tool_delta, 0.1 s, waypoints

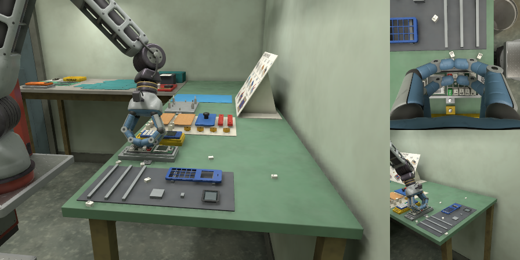R -144 279 714, -5 90 -44, -99 0 11, 0, tips 18 -8 130, 18 6 130, -18 10 131, -18 -10 131. Base. Camera 1141, 0 31 95, 100 0 0

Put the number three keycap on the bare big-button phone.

R498500504500499501501t500501500i500498499m500496498r500504498 B500500500
